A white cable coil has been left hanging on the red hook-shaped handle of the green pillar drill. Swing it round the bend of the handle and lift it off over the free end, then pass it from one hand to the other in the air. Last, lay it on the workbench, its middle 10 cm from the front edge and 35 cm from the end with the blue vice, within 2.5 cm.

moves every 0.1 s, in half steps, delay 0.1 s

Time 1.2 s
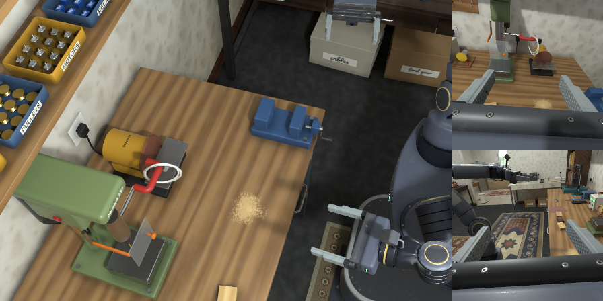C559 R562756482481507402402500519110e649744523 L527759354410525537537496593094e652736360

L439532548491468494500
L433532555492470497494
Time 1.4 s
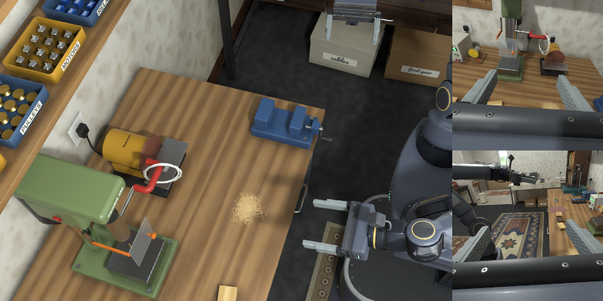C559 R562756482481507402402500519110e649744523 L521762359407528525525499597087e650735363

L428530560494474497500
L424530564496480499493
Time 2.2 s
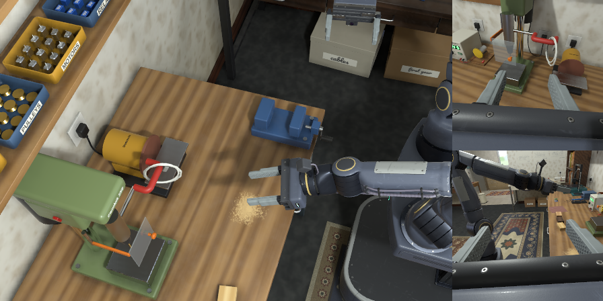C559 R562756482481507402402500519110e649744523 L490772386405530506507503600061e618726359

L437514548505500497494e350558382
L432518553505496493500e335576412
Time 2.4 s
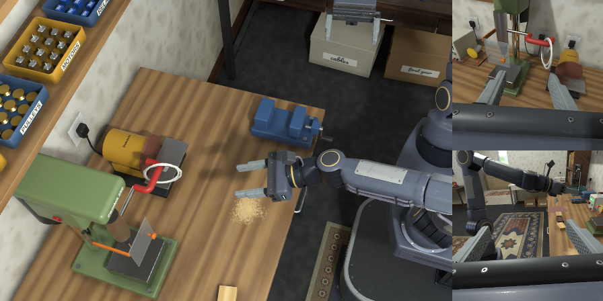C559 R562756482481507402402500519110e649744523 L481773392405532506507501600055e596733342

L423526566502494486494e330580463
L423530566501490482500e346574511
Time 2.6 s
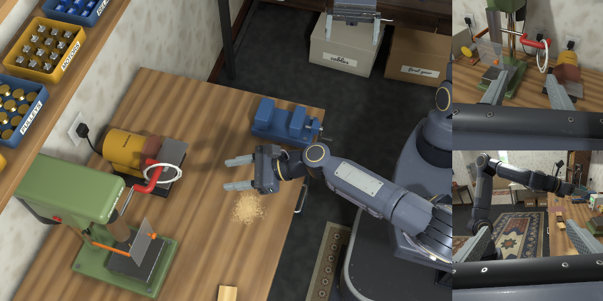C559 R562756482481507402402500519110e649744523 L475775397406535505505499600049e587737338

R502502498 L428530560502488480496e370564544
L438526552502486478500
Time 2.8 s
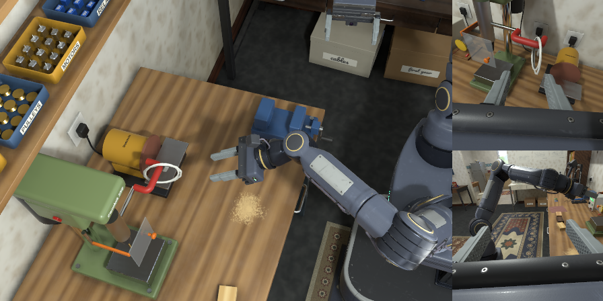C559 R562756482481507402402500519110e649744523 L465779405410543501500499600045e564748341

L448524541502486478500
L464516528503490484500
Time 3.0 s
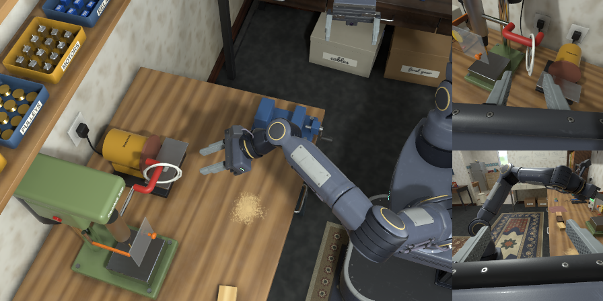C559 R562756482481507402402500519110e649744523 L459781411414551497495499600045e555753348

L479510515501494492500
L491504504501496496500
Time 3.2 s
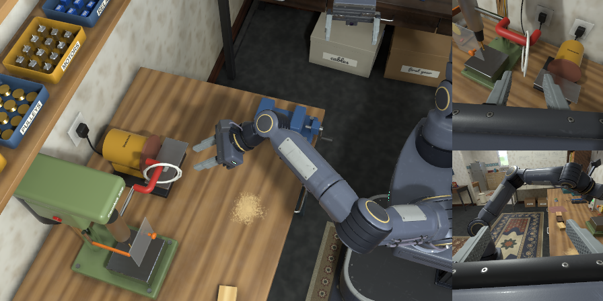C559 R562756482481507402402500519110e649744523 L457782412416554495493498600045e552754350

hold
hold
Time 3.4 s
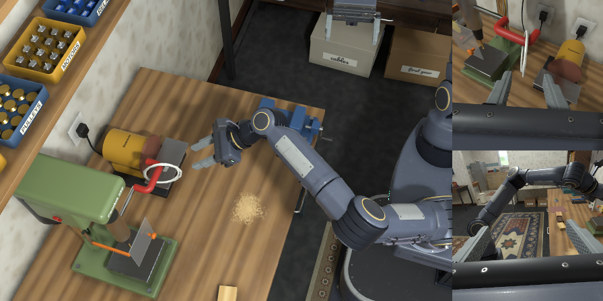C559 R562756482481507402402500519110e649744523 L456783413417555494492498600045e550756353

hold
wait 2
L503502494
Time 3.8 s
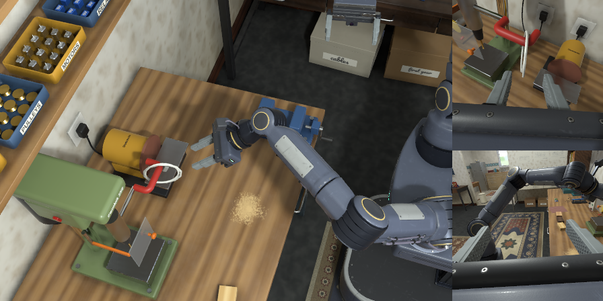C559 R562756482481507402402500519110e649744523 L456782413417555494492498600045e551755352

L503502492
L503502494
